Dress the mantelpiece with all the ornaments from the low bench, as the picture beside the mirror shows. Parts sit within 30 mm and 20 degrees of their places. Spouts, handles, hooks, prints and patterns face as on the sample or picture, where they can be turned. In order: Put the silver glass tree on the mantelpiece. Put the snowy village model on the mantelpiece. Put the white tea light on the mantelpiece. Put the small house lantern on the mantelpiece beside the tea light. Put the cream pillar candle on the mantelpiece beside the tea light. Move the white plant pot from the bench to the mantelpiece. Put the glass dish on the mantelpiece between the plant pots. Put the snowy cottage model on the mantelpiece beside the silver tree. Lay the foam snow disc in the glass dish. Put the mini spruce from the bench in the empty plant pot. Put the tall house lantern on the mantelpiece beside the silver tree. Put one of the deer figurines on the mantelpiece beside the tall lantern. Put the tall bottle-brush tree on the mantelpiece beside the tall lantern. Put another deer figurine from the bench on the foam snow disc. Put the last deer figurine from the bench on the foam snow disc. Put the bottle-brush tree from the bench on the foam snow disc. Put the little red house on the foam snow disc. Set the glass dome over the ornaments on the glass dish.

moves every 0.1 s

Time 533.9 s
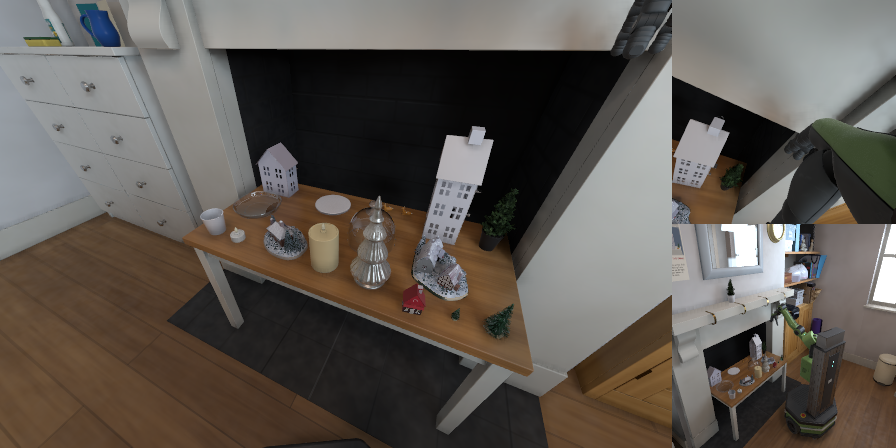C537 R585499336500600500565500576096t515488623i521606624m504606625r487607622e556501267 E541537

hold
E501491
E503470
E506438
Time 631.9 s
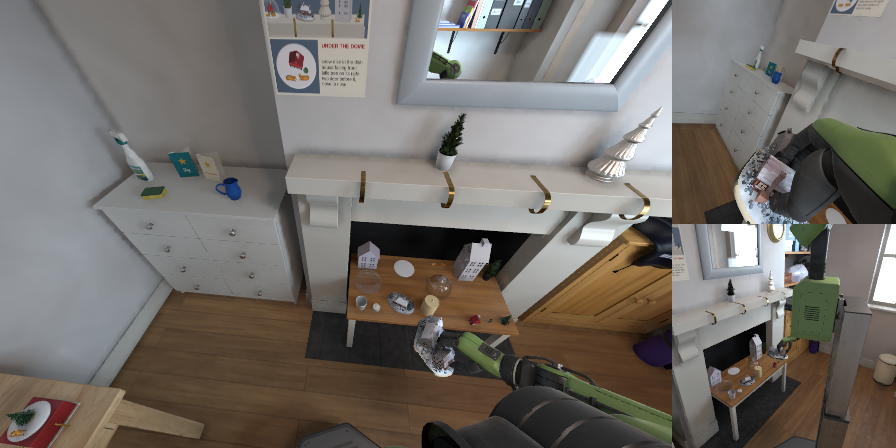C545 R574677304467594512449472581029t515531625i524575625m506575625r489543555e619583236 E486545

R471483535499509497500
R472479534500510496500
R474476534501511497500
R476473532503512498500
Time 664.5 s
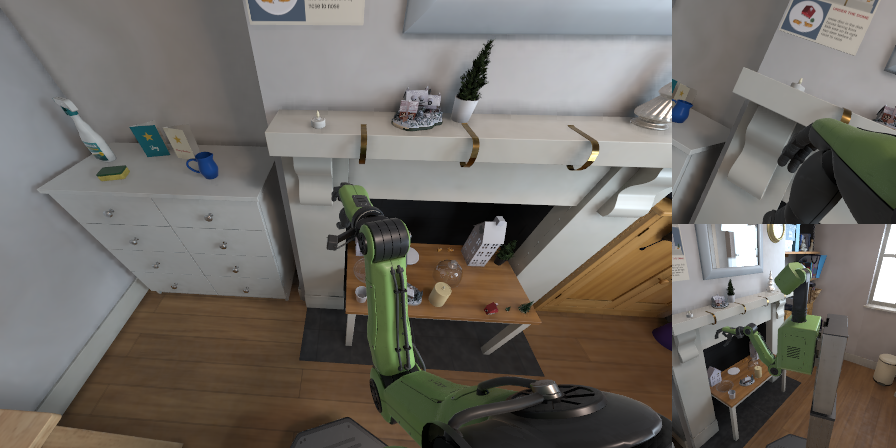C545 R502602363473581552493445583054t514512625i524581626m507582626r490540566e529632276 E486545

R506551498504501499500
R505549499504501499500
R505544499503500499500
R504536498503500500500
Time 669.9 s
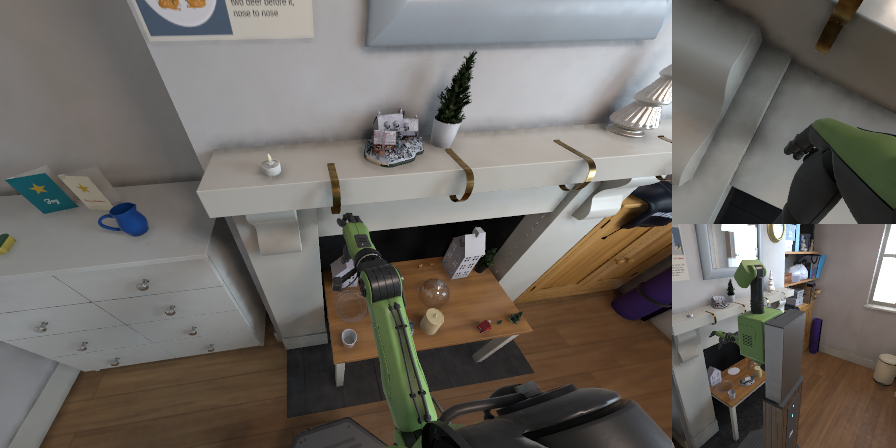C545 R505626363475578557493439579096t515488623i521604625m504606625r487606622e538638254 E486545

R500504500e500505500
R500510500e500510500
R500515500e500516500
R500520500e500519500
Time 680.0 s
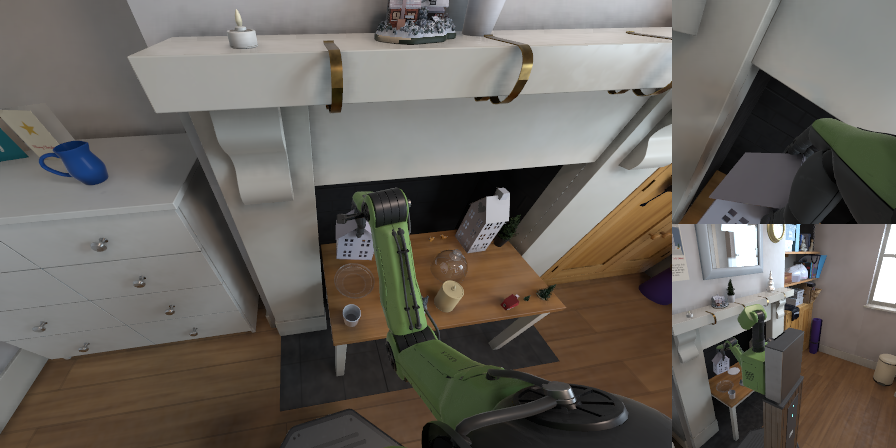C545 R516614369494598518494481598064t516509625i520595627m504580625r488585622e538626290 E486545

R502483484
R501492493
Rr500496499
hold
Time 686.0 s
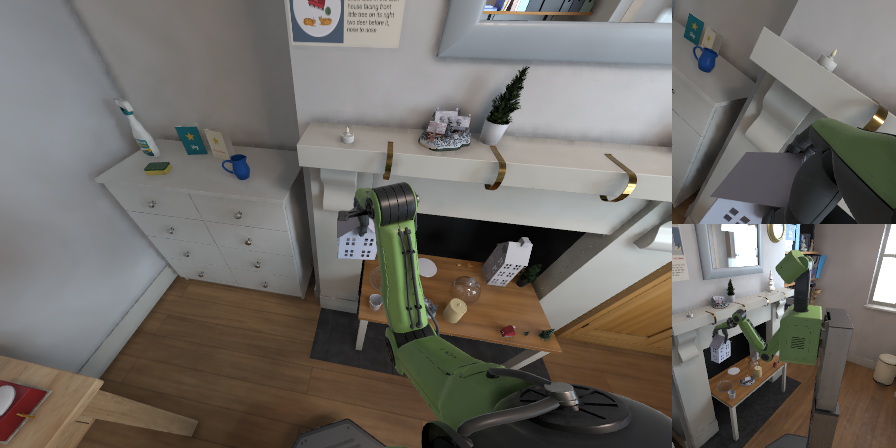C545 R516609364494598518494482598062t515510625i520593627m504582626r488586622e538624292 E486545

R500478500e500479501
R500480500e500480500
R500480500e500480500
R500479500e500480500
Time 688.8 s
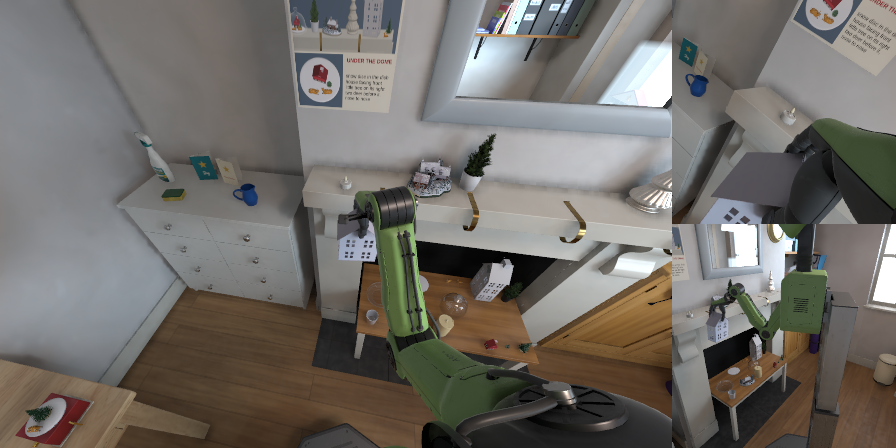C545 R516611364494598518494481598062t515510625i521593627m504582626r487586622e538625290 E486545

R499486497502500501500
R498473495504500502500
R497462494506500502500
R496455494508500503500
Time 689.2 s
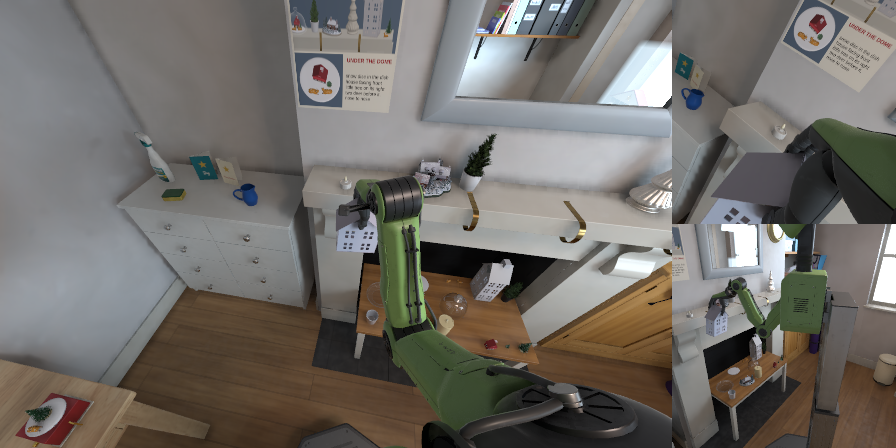C545 R515598363491596525495474597062t515510625i521593627m504582626r487586622e537623294 E486545

R497451496509500503500
R500451502508501502500
R504454513506502501500
R508460525504503499500
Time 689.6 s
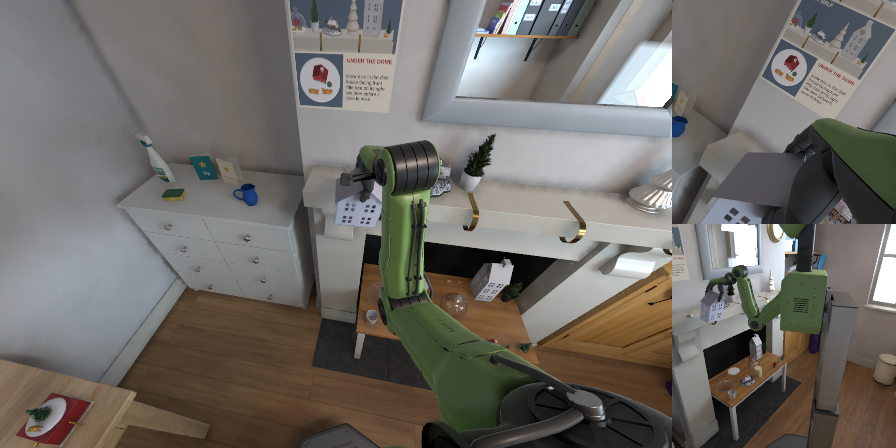C545 R516578367489593536498464593062t515510625i521593627m504582626r487586622e534613306 E486545

R512471536500504497500
R515480543496505497500
R517487545494505497500
R518492544493505497500
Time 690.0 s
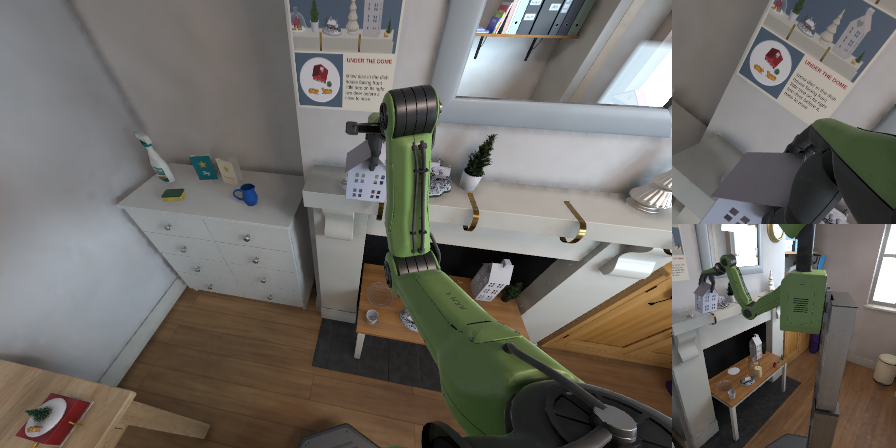C545 R522570385496596529503471596062t515510625i521593627m504582626r487586622e537598317 E486545

R517495543493504498500
R516497541494503498500
R514500539495502499500
R513502537495502499500
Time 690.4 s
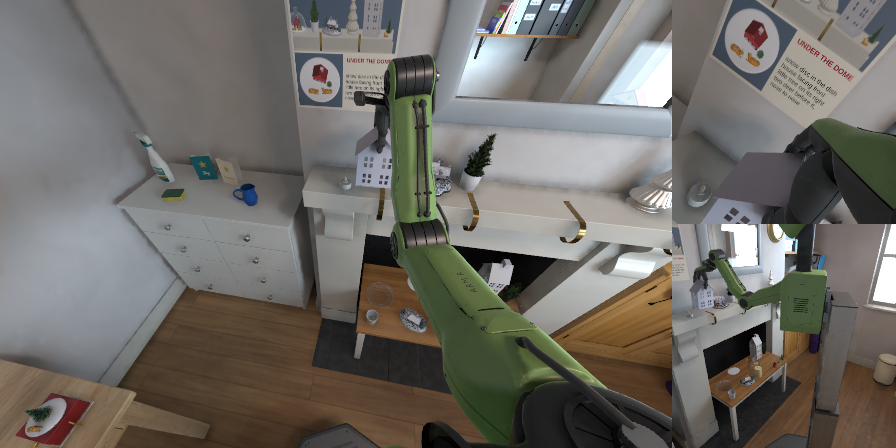C545 R529570402499598519506481598062t515510625i521593627m504582626r487586622e539585324 E486545

R512504535496502500500
R510505532496501500500
R508505528497501500500
R506506523498501501500
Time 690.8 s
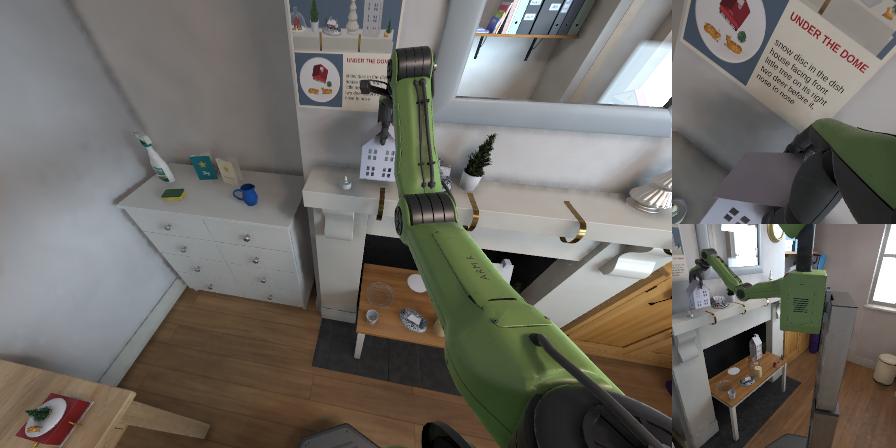C545 R533572416499599513508488599062t515510625i521593627m504582626r487586622e540573328 E486545

R503512515
R502517507500501500500
R501516502
R500512500
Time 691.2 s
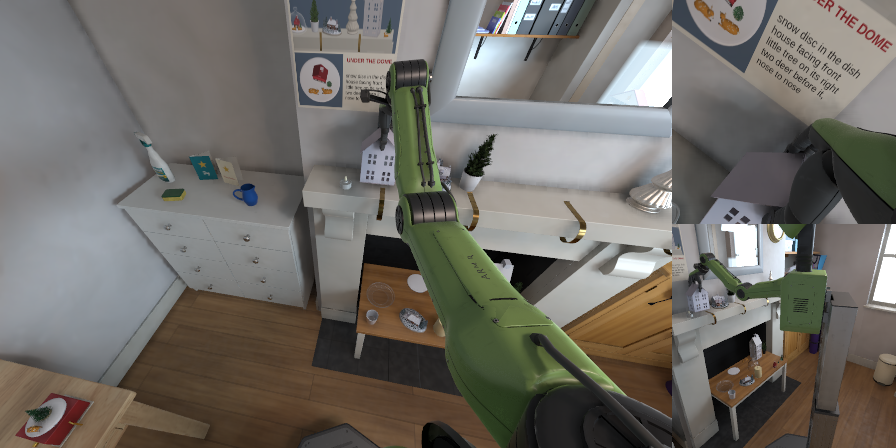C545 R534578419498599512509488599062t515510625i521593627m504582626r487586622e540573328 E486545

R499508499
R499506499
hold
hold
R500499499
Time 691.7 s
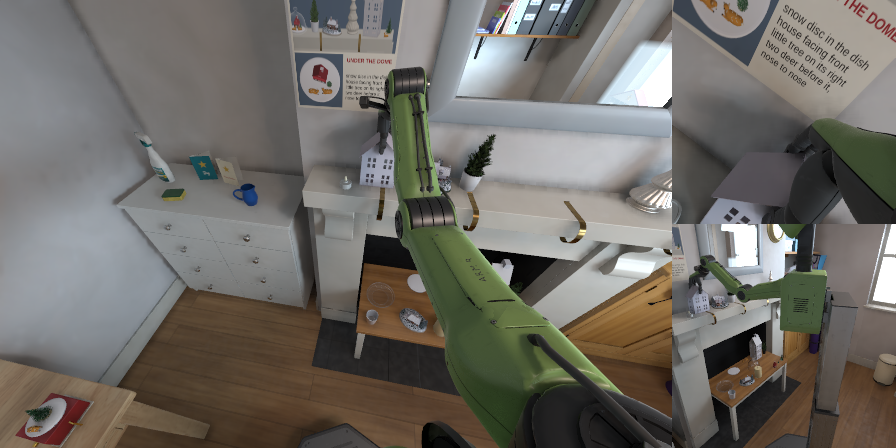C545 R534581419499599512509488599062t515510625i521593627m504582626r487586622e540575328 E486545

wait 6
R500500499t499519498i500496501m501493499r501498500
Rt499500500i500499500m500499500r500499500
Rt500499500i500501500m500501500r500502500
Rt500498500i500502500m500503500r499503500
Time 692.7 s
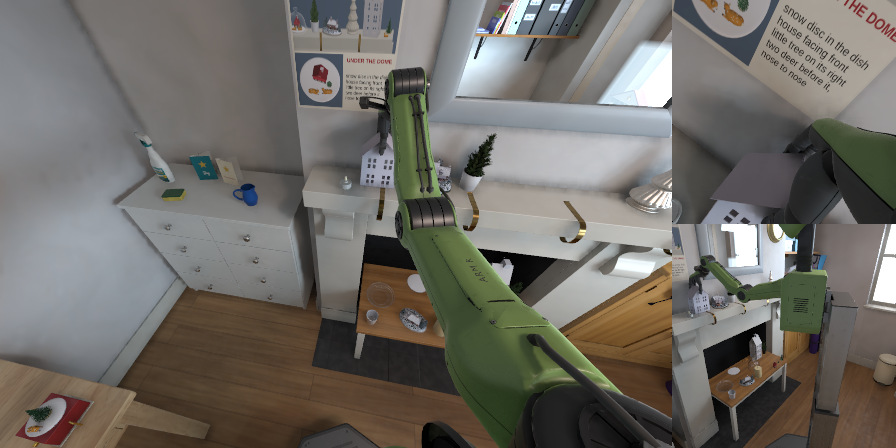C545 R534581419499599512509488599066t515507625i521595627m504583626r487587622e540575328 E486545

Rt500498500i500504500m500504500r500505500
Rt500491499i500505499m500511500r500508500
Rt500486499i500506498m500512500r500508500
Rt500490499i500509497
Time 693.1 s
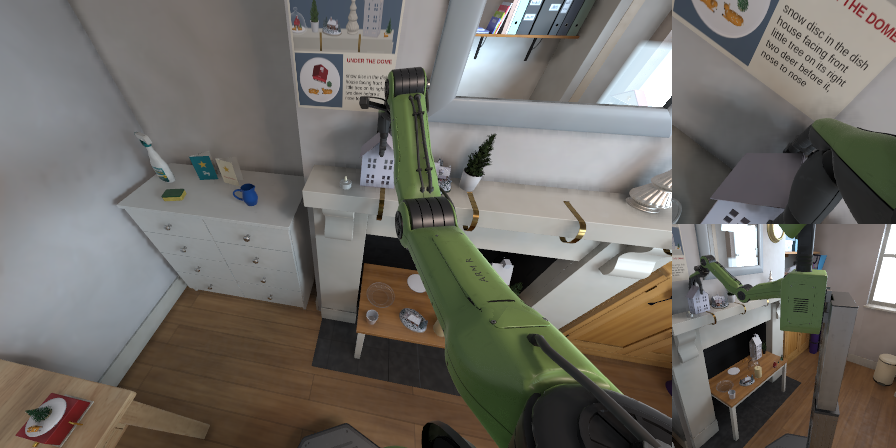C545 R534581419499599512510488599086t515496624i521601626m504595626r487596622e540575328 E486545

Rt500497500i500508497
Rt500502500
Ri500503499
Ri500502499
hold
Ri500499500
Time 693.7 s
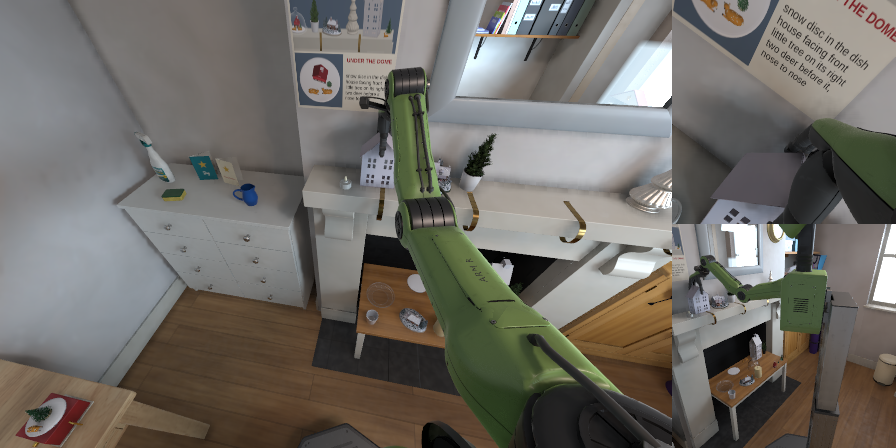C545 R534581419499599512510488599088t515497624i521603625m504597626r487597622e540575328 E486545

R500496499i500499500
R500489499
R500481498
R500476497i501504499
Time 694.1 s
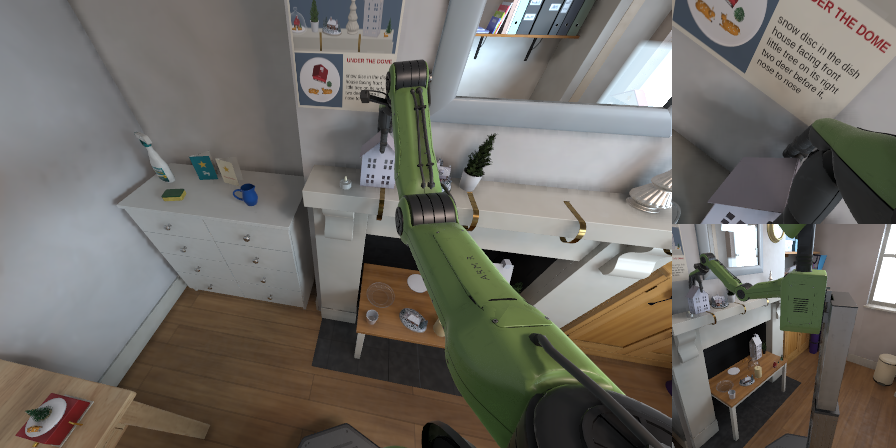C545 R534576418498599512509488599085t515497624i520598626m504597626r487597622e540573328 E486545

R501473494500500501500i501503499
R502472490501501501500i501503498
R503479482502503501500i500499499
R505492475502505502500i500496500
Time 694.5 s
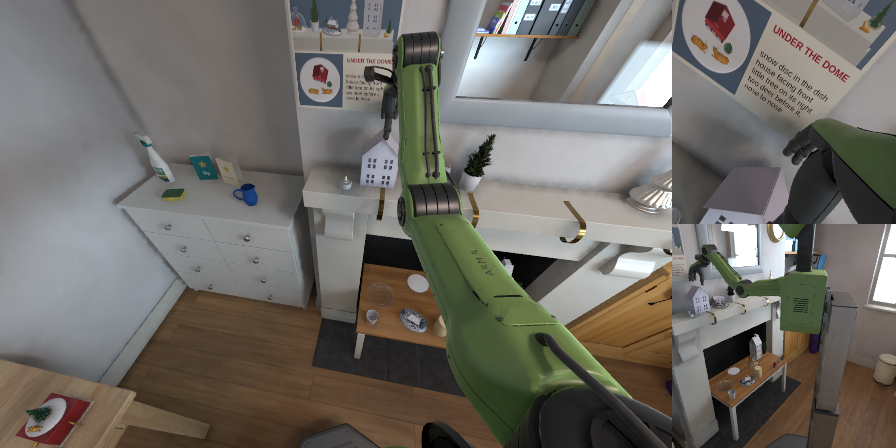C545 R535565414497599514511486598086t515497624i521600625m504597626r487597622e541570329 E486545

R506503470503506502500
R506507466503506502500
R505511463503507503500
R505515461502508503500
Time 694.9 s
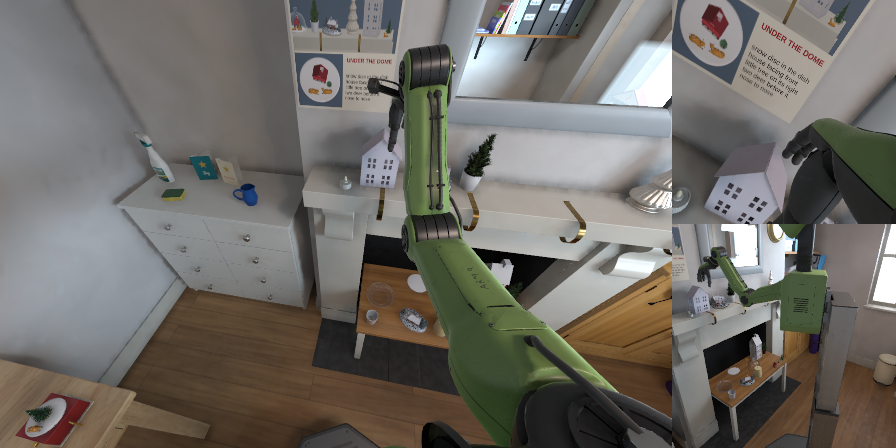C545 R537568399495598520522482596085t515497624i521597626m504597626r487597622e545584325 E486545

R504523461502508503500
R503531461503508504500
R501537464503507504500
R500541467503506504500
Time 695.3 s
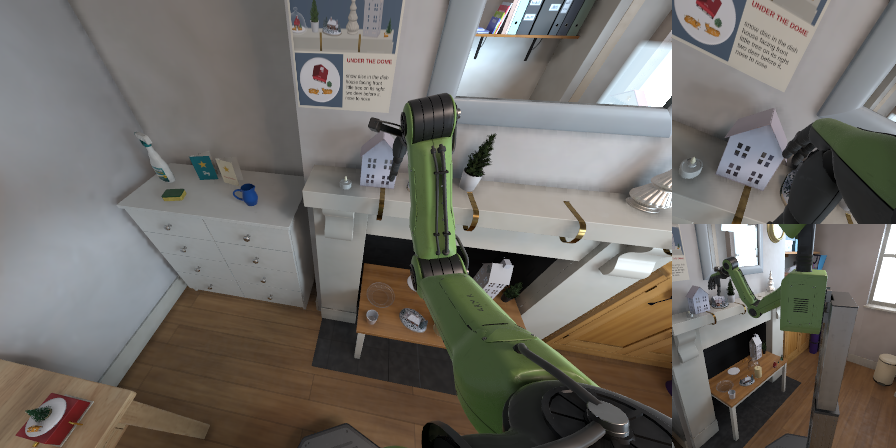C545 R538580383492596525533478592085t515497624i521597626m504597626r487597622e551602315 E486545

R500544471504505504500
R500546474504504504500
R500547476504503505500
R501547478504502505500
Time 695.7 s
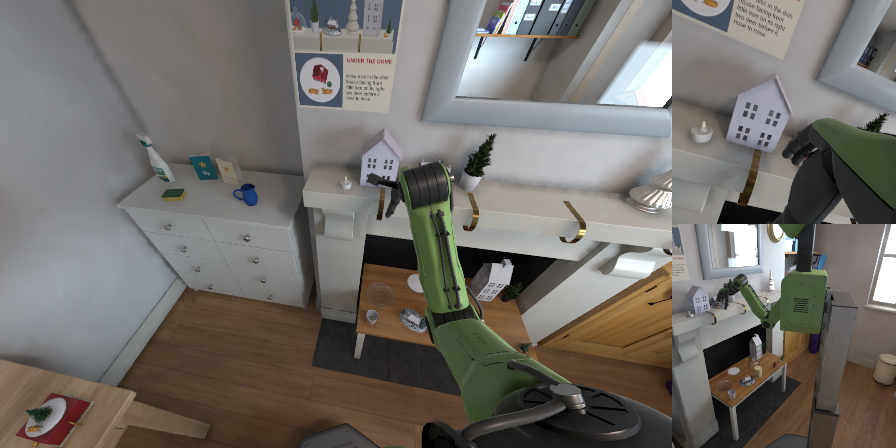C545 R538599372488594533541475588085t515497624i521597626m504597626r487597622e559619296 E486545

R502548480504501505500
R502548481504500505500
R503548482504499506500
R503549482504498507500
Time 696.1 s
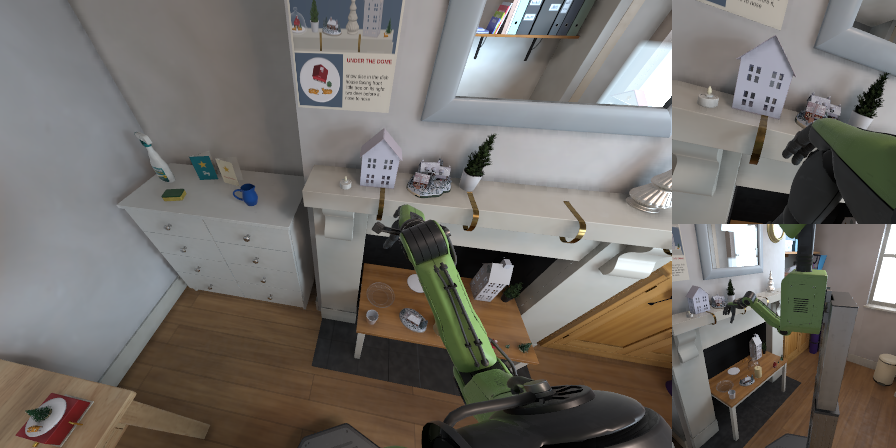C545 R539620364481590538543473586085t515497624i521597626m504597626r487597622e570628272 E486545

R504548483503497507500
R505546484503497507500
R505544486502497507500
R505543486502496507500
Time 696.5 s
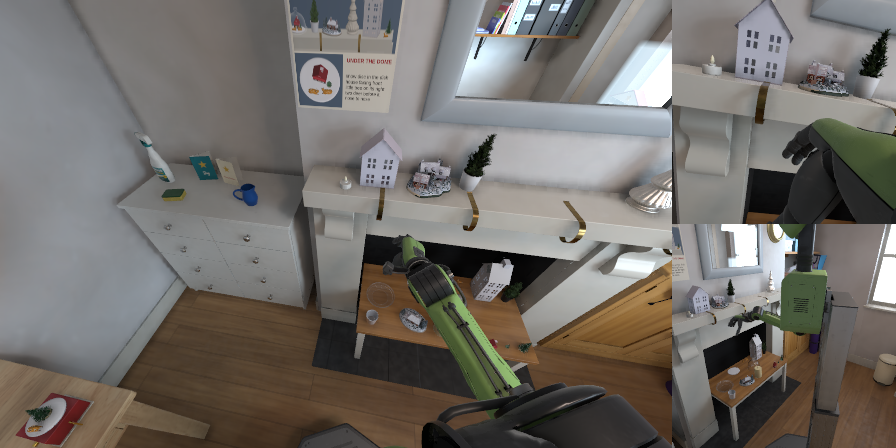C545 R541641357470586541542473587085t515497624i521597626m504597626r487597622e580628253 E486545

R505538487502496506500
R505530488501497505500
R503518491500499504500
R501508496
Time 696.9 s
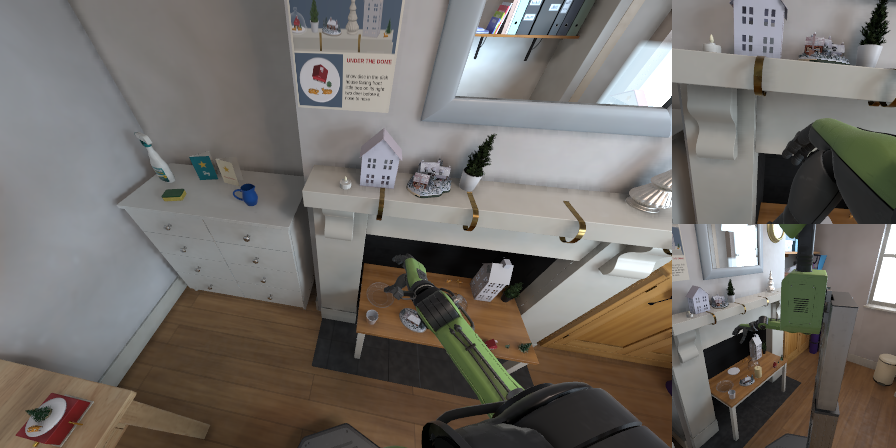C545 R543654352461582541541475588085t515497624i521597626m504597626r487597622e584626243 E486545

R500502500500500500500
hold
hold
hold
hold
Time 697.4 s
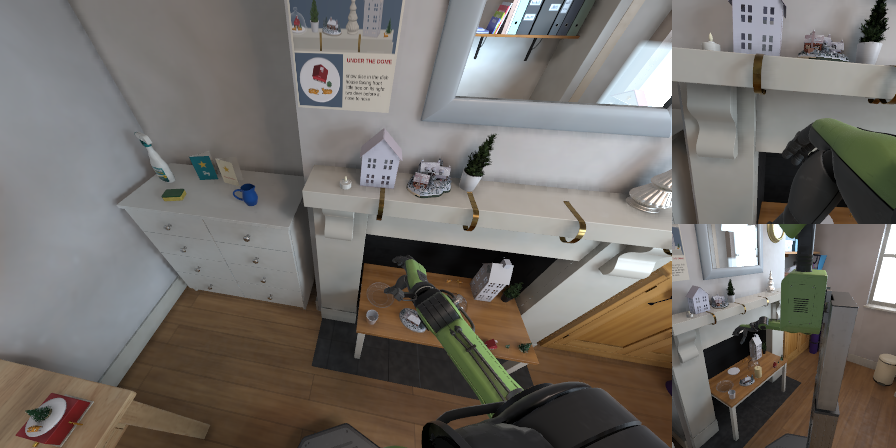C545 R543654352461582541540475588085t515497624i521597626m504597626r487597622e584626243 E486545

Rt500499501i500501500r500499500
Rt500496500i501504500m501503500r500481498
Rt500493500i502506500m502506500r501456483
Rt500493499i502507499m502508500r503449458
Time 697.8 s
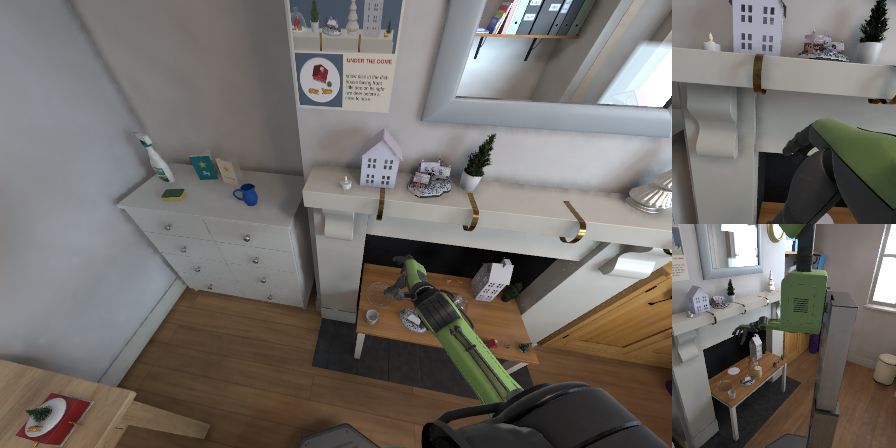C545 R543654352461582541540475588096t515491624i523603625m505601626r487562612e585626243 E486545

Rt500495499m501507500r503468452
Rm501504499r502488467
hold
Rr500499494
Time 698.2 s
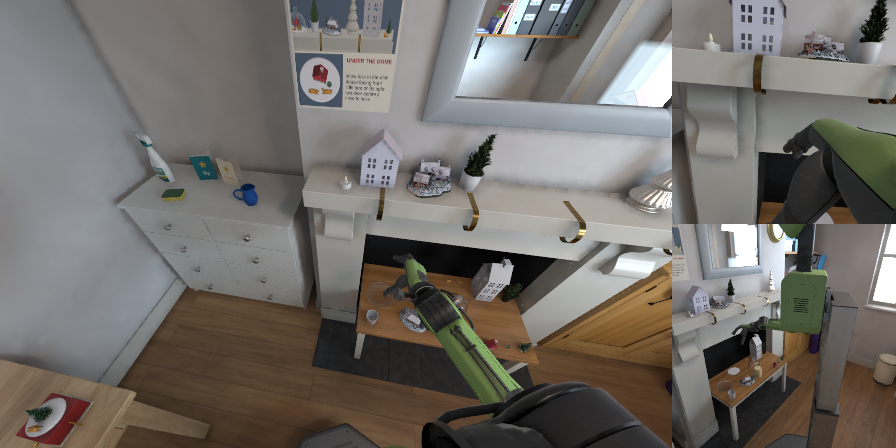C545 R543654352461582541540475588096t515488623i523606624m506606625r490540570e584626243 E486545

Rr500500496 B500500499
B503500494
B509500483
B516500470
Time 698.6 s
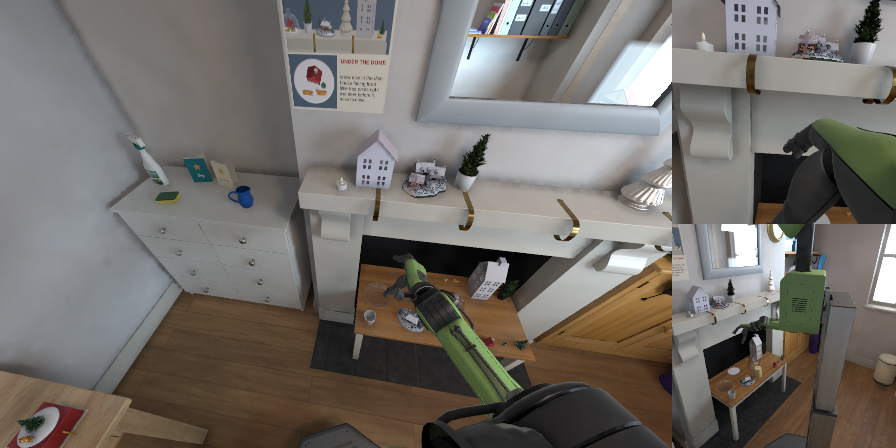C545 R543654352461582541540475588096t515488623i523606624m507607625r490540566e584626244 E486545

R500501501 B523499458
B528499448
R501501501 B533498439
R501500500 B537498432
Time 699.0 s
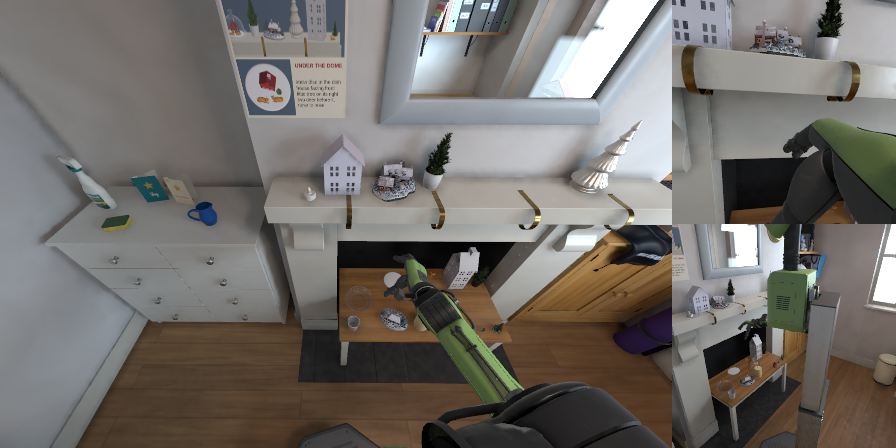C545 R543654351461583541540475588096t515488623i523606624m507607625r490540566e585625243 E486545

R501500500 B539497428
B541497424
B542497423
B542497424
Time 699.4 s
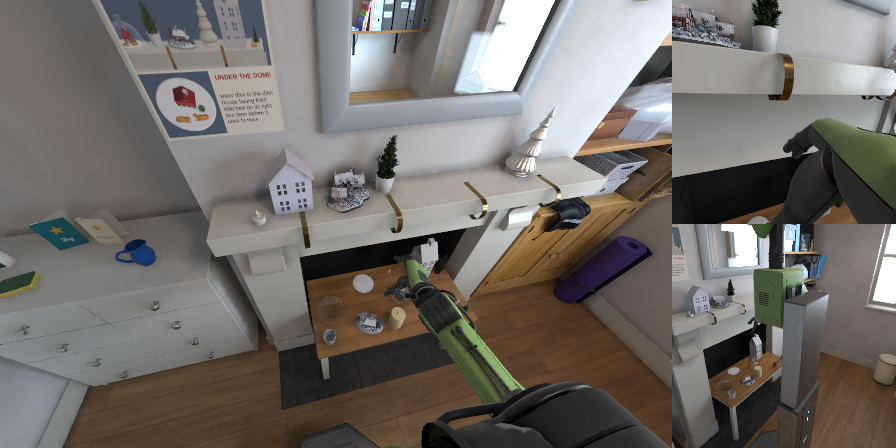C545 R544654351461583541540475588096t515488623i523606624m507607625r490540566e585625243 E486545

B540497426
B538497431
B534497438
B530498447
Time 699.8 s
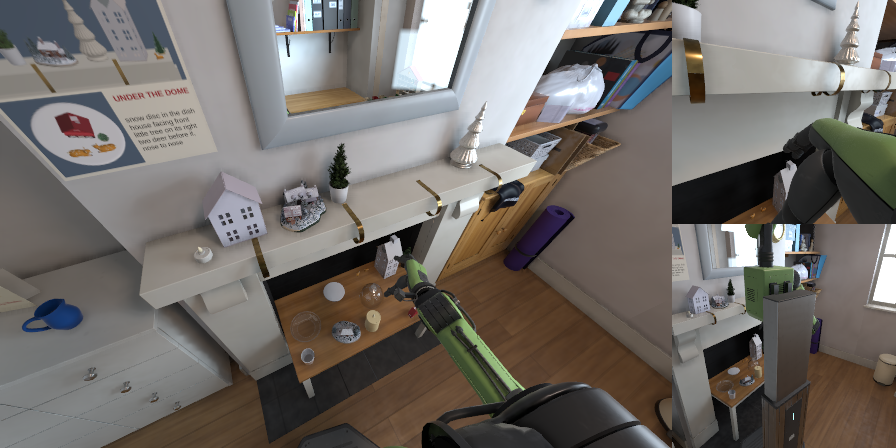C545 R543654351461583541540475588096t515488623i523606624m507607625r490540566e585625243 E486545

B525498457
B519499467
R499499499 B512499478
R499499499 B506499490
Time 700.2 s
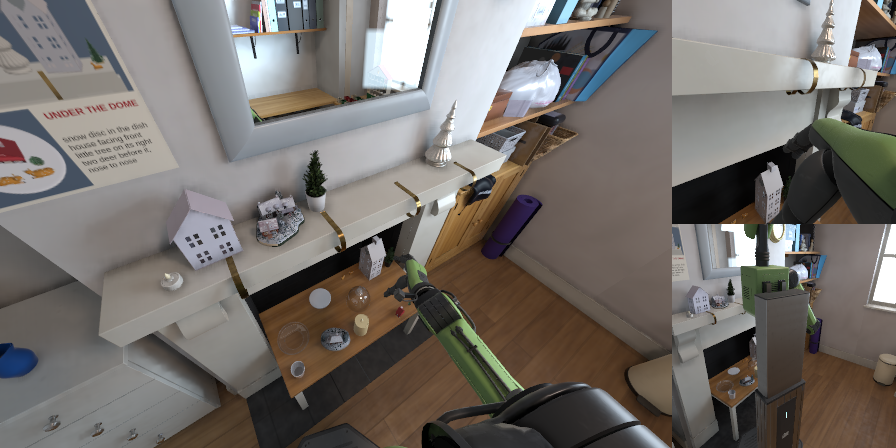C545 R543654351461583541540476588096t515488623i523606624m507607625r490540566e585625242 E486545

R499499499
hold
hold
hold
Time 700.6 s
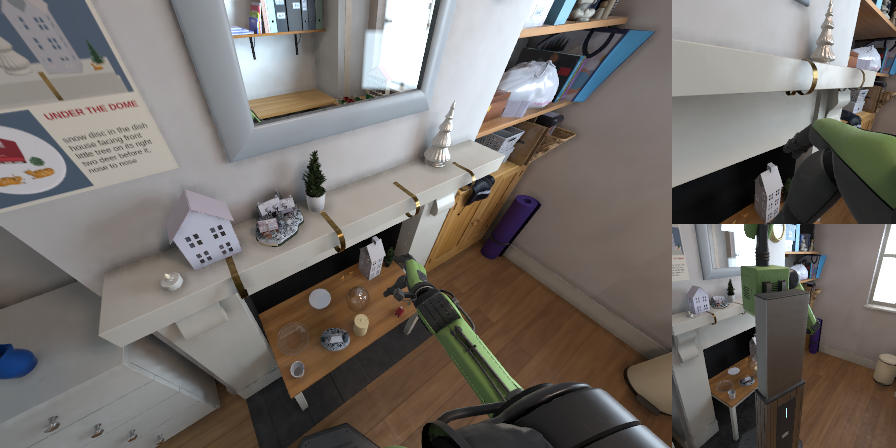C545 R543654351461582541540475588096t515488623i523606624m507607625r490540566e585626243 E486545

B500500500
R500501500
R500504500e500504500
R499508499e500508500
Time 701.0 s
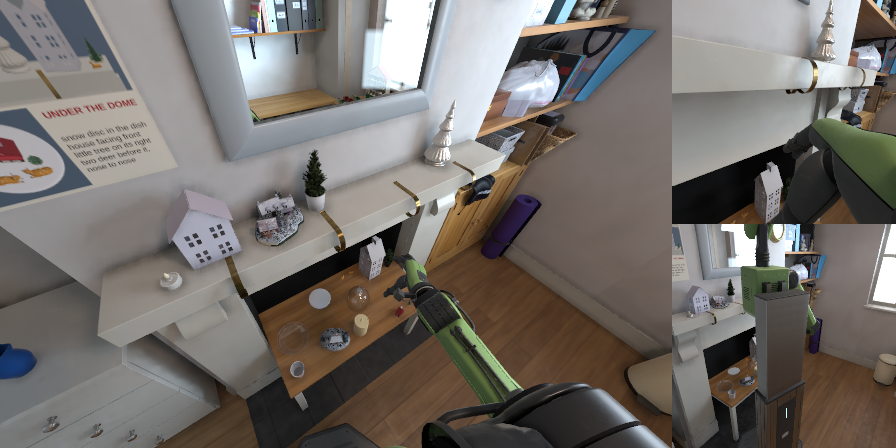C545 R543654351461583541540475588096t515488623i523606624m507607625r490540566e585625243 E486545

R499511500e500512500
R500514500e500515500
R500518500e501518500
R500521500e500520500
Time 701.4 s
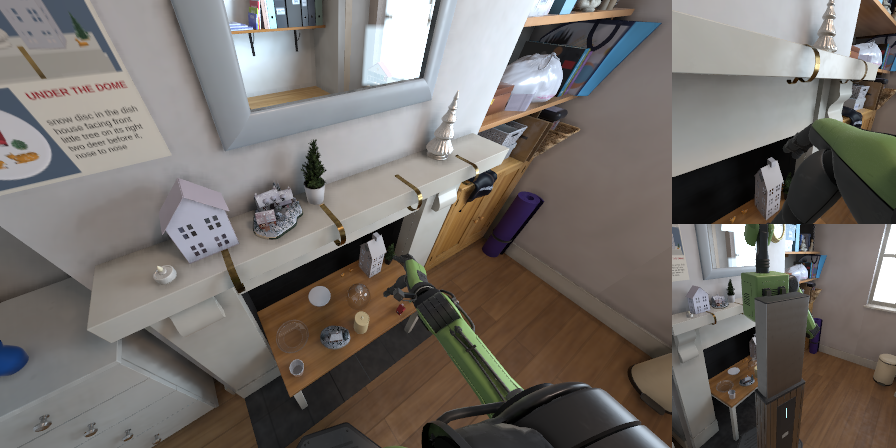C545 R543654351461583541540475588096t515488623i523606624m507607625r490540566e585625243 E486545

R500524500e499521499
R500525500e498522499
R500525499e498522499
R499522499e500521499
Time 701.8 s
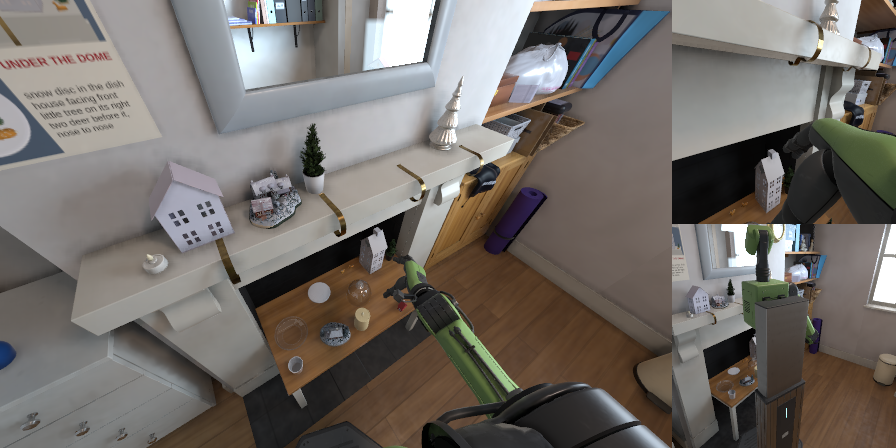C545 R543656351461583541540476588096t515488623i523606624m507607625r490540566e584625243 E486545

R500522500e499521500
R500521500e500521500
R500521500e500521500
R499521500e500521500
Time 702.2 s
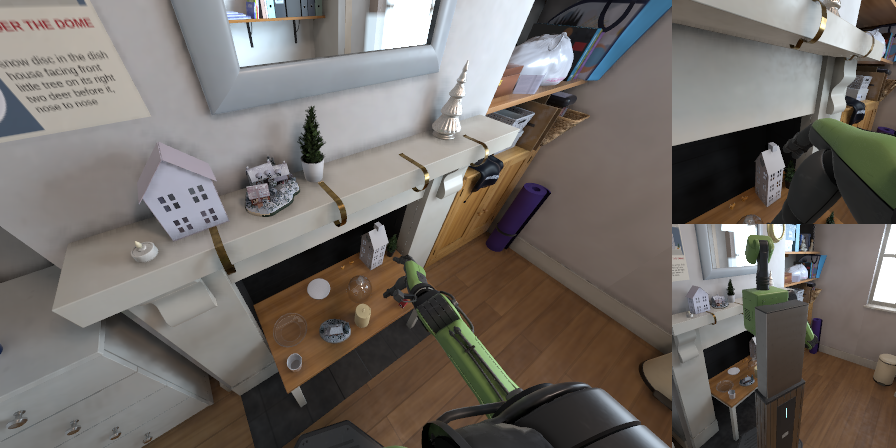C545 R543656351461583541540476588096t515488623i523606624m507607625r490540566e584625243 E486545

R500522500e499521500
R500520500e500520500
R500519499e501520500
R499520499e500521500
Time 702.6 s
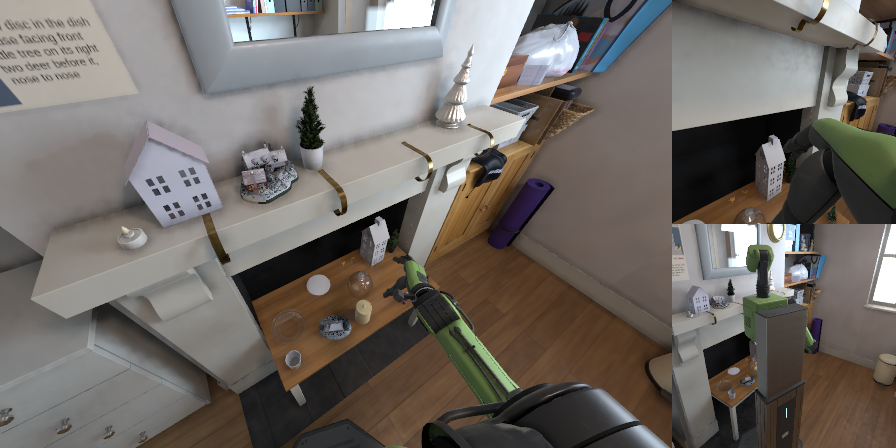C545 R543656351461583541540476588096t515488623i523606624m507607625r490540566e584625243 E486545

R500523500e499522500
R500523500e499522500
R500521500e500521500
R499521500e500521500
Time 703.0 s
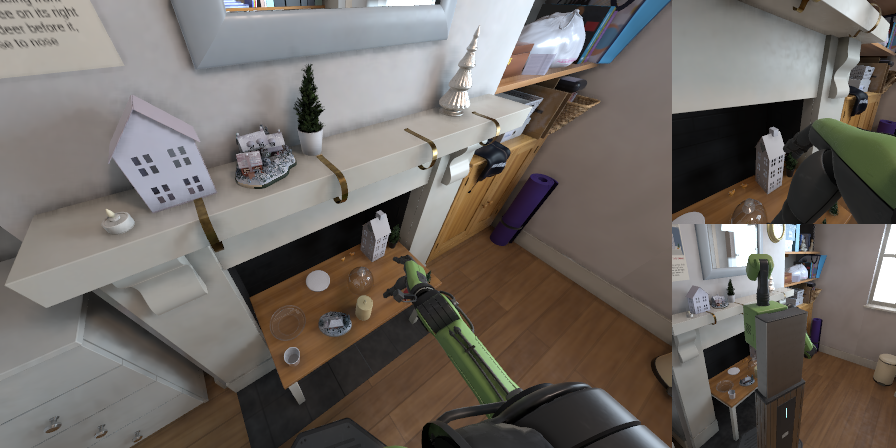C545 R543656351461583541540476588096t515488623i523606624m507607625r490540566e584625243 E486545

R500522500e499521500
R500521499e500521500
R500521499e500521500
R500522500e500522500
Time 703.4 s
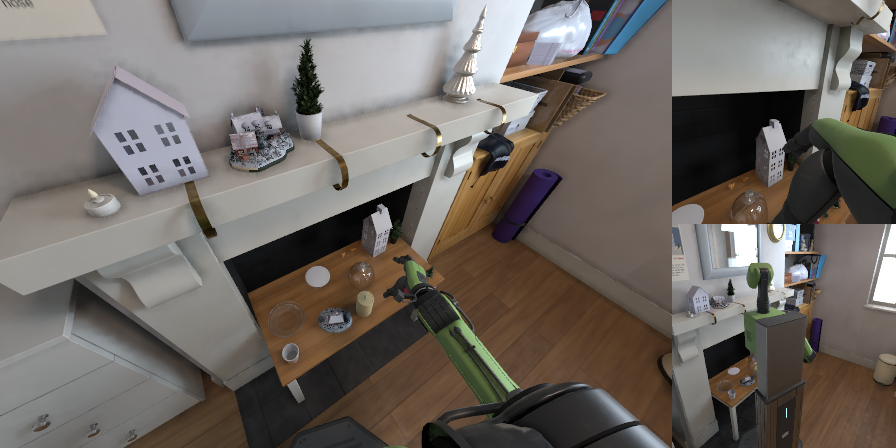C545 R543656351461583541540476588096t515488623i523606624m507607625r490540566e584625243 E486545

R500523500e499522500
R499522500e499522500
R499522500e499522500
R500521500e500521500
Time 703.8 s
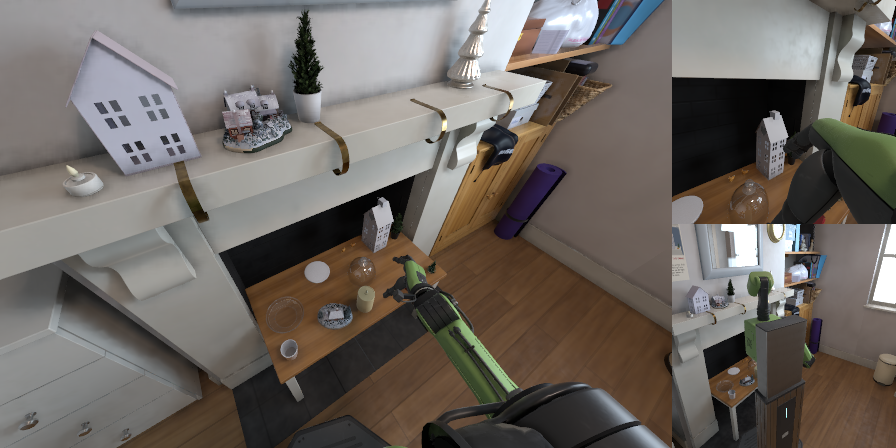C545 R543656351461583541540476588096t515488623i523606624m507607625r490540566e584625243 E486545

R500521500e500520500
R500520499e500520500
R500521499e500521500
R500522500e500521500
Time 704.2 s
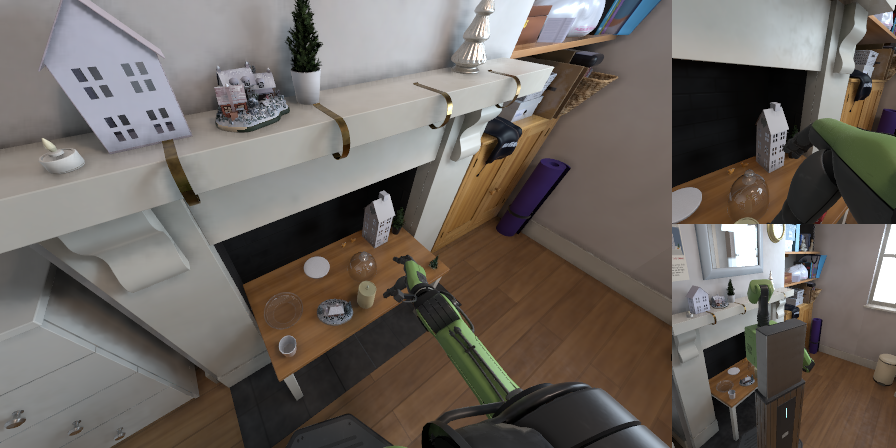C545 R543656351461583541540476588096t515488623i523606624m507607625r490540566e584625243 E486545

R500522500e499521500
R499520500e500521500
R499517500e502520501
R500513500e502517501
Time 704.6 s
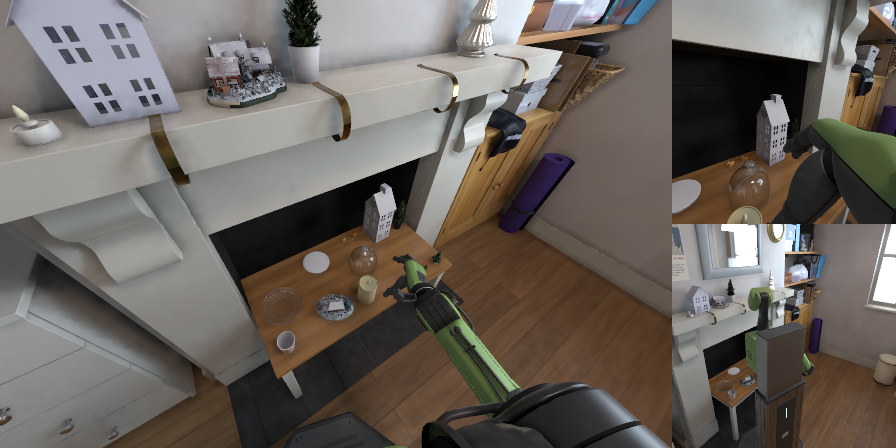C545 R543655351461582541540475588096t515488623i523606624m507607625r490540566e584625243 E486545

R500510500e502512501
R500506500e500507500
R500503500
hold
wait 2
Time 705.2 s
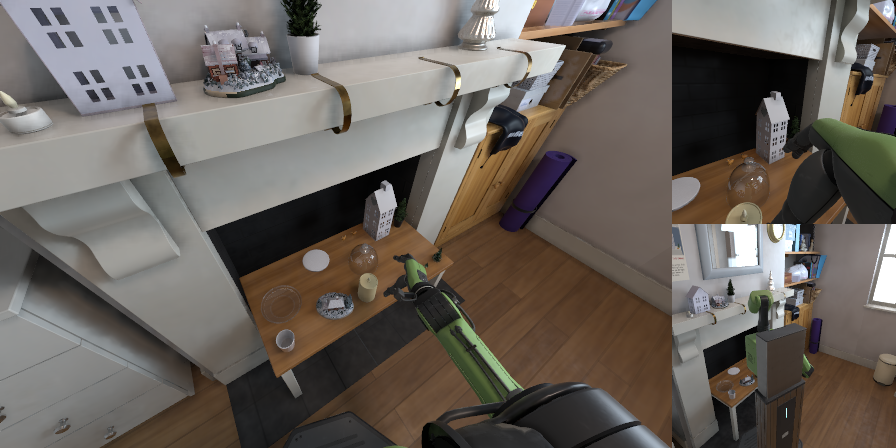C545 R543654351461582541540475588096t515488623i523606624m507607625r490540566e585626243 E486545

R499506502500501503500t500505501i500495501m500494500
R499512504501503507500
R499518507501504511500t500504501
R498522509502505513500
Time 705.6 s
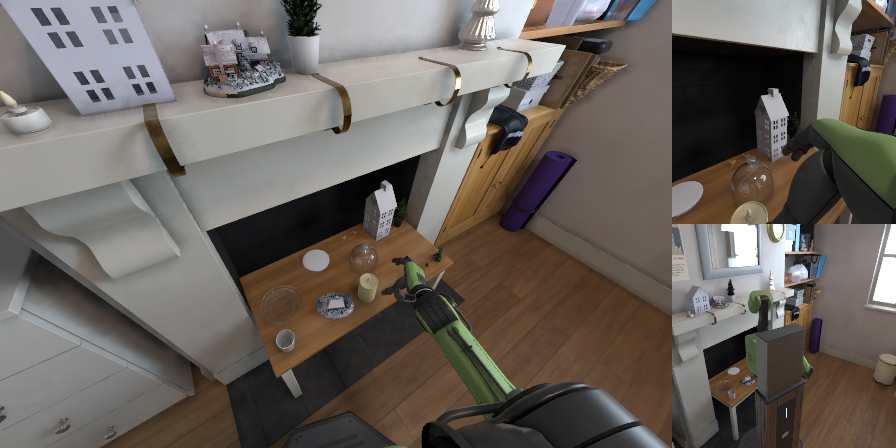C545 R543659353455578543546479586093t515492624i523601625m507601625r490540566e582627243 E486545

R497524511502505514500
R497525512502506515500
R497526511502506515500
R496527511502506515500
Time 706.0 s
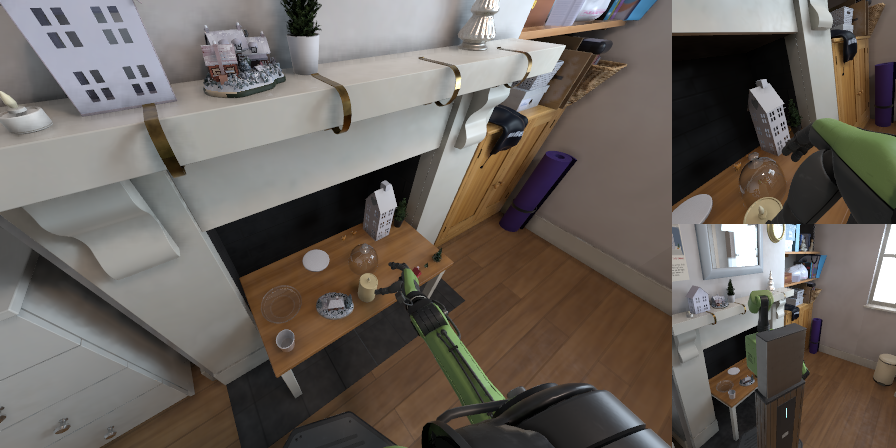C545 R541669358442565549556488582093t515493624i523601625m507601625r490540566e575631244 E486545

R495527511501506514500
R495528511501505513500
R495525510501504510500
R496519507501503507500
